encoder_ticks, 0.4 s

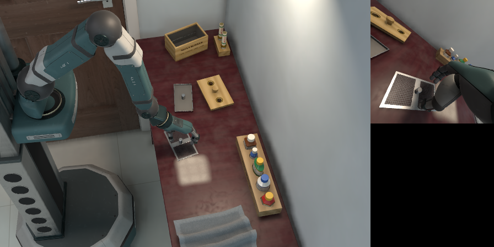R joints 8 40 130 -28 0, 515 -51 827, 0 0 -100, 99 -14 0, 61, tips 15 8 125, 22 85 126, 4 85 126. Torso joints 661. Base. Camera 429 -1009 2255, 6 58 -81, 99 -10 0
2142,2508,3528,1734,2047,61,15,8,125,22,85,126,4,85,126,661,0,0,2048

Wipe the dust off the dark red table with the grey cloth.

2268,2498,3456,1816,2048,69,16,5,125,22,89,126,4,89,125,661,0,0,2048
